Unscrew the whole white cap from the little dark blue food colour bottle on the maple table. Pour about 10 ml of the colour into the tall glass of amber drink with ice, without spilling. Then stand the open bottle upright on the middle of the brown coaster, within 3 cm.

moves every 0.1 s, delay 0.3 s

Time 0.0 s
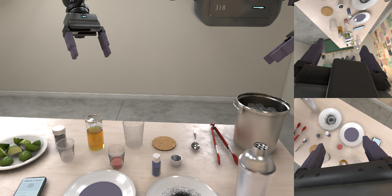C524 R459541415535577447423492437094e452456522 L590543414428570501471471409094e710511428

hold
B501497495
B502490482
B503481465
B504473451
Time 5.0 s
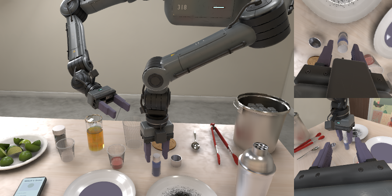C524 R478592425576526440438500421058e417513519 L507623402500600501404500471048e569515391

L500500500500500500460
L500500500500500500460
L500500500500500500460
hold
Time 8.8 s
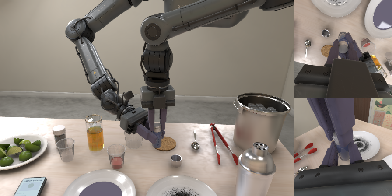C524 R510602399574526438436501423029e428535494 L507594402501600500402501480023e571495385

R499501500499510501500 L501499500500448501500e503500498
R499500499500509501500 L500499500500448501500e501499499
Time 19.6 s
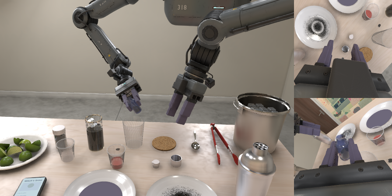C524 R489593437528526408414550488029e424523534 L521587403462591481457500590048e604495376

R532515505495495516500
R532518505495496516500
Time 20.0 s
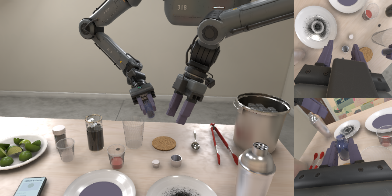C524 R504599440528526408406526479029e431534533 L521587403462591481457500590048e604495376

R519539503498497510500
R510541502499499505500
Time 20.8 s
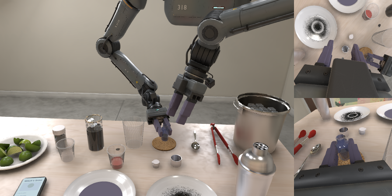C524 R518626442528526407404500472029e450555529 L521587403462591481457500590048e604495376

hold
hold
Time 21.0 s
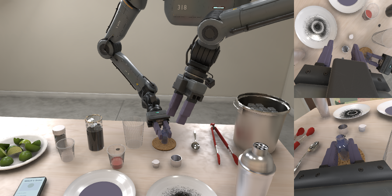C524 R518629442527526407404500472029e452556529 L521587403462591481457500590048e604495376

R500501500500499501529
hold
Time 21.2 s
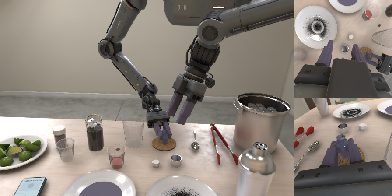C524 R518629442527526407404500472029e453556529 L521587403462591481457500590048e604495376

R499501500500500500500
hold
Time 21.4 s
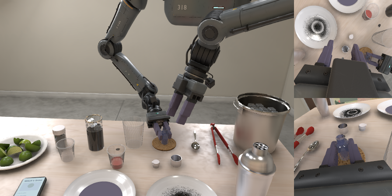C524 R518629442528526407404500472029e453556529 L521587403462591481457500590048e604495376

hold
hold
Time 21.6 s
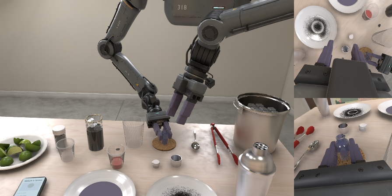C524 R518629442528526408404500471039e452556529 L521587403462591481457500590048e604495376

R500499501
R498495506
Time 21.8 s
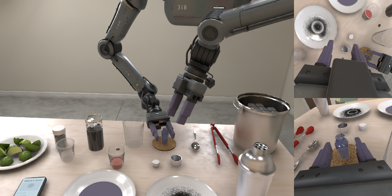C524 R518629442528526408404500471058e452556529 L521587403462591481457500590048e604495376

R496490513
R495483519504500501500
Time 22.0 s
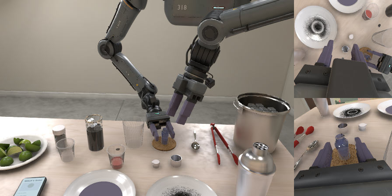C524 R518629442528526408404500471058e452556529 L521587403462591481457500590048e604495376

R495477520508500502500
R495475517511500503500
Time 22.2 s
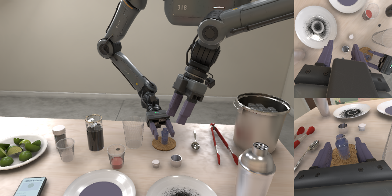C524 R517628444528526408404500471058e452556529 L521587403462591481457500590048e604495376

R496476513514500504500e476476505
R497477509515500504500e479478502
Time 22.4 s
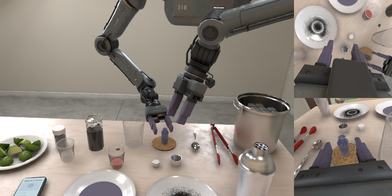C524 R516623448527530409404500471058e448552532 L521587403462591481457500590048e604495376

R497477508515500504500
R498478508515500505500
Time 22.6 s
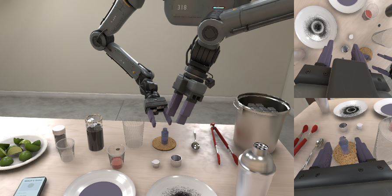C524 R515618452526540412404500471058e443547535 L521587403462591481457500590048e604495376

R498478508515500505500
R499480507513500503500
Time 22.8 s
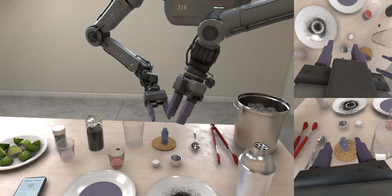C524 R514613454525551417404500472058e438542535 L521587403462591481457500590048e604495376

R498484506511500503500
R498488505508500503500
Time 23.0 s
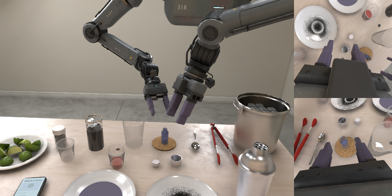C524 R514608456522561424404500471058e435538536 L521587403462591481457500590048e604495376

R500491503506500501500
R500496502
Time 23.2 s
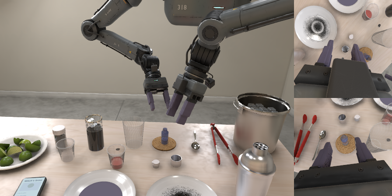C524 R513603458521569430404500471058e433535536 L521587403462591481457500590048e604495376

hold
hold
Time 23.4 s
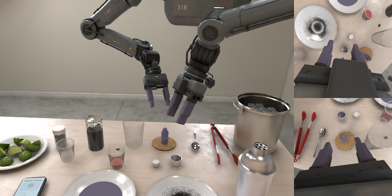C524 R513601459519573435404500471058e432534536 L521587403462591481457500590048e604495376

hold
hold
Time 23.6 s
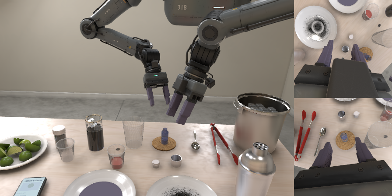C524 R513600459519574436404500471058e432534536 L521587403462591481457500590048e604495376

hold
hold
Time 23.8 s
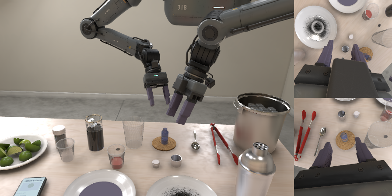C524 R513600459520574436404500471058e431533536 L521587403462591481457500590048e604495376

hold
hold
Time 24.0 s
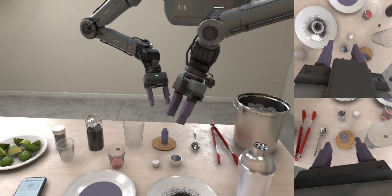C524 R513600459520574436404500471058e432533536 L521587403462591481457500590048e604495376

hold
hold
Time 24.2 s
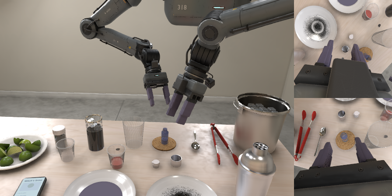C524 R513600459520574436404500471058e432534536 L521587403462591481457500590048e604495376

hold
hold
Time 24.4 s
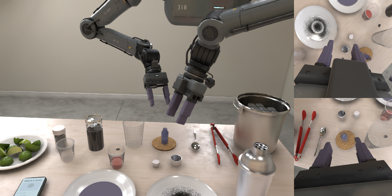C524 R513600459520574436404500471058e432534536 L521587403462591481457500590048e604495376

hold
hold
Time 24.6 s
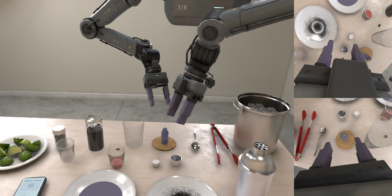C524 R513600459520574436404500471058e432534536 L521587403462591481457500590048e604495376

hold
hold
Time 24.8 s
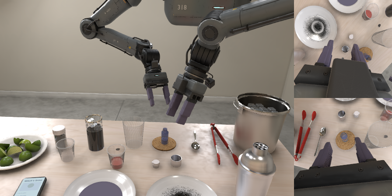C524 R513600459520574436404500471058e432534536 L521587403462591481457500590048e604495376

hold
hold
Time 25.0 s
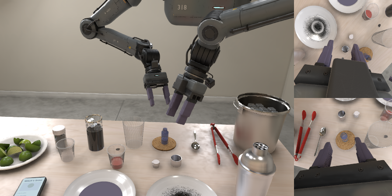C524 R513600459520574436404500471058e432534536 L521587403462591481457500590048e604495376

done
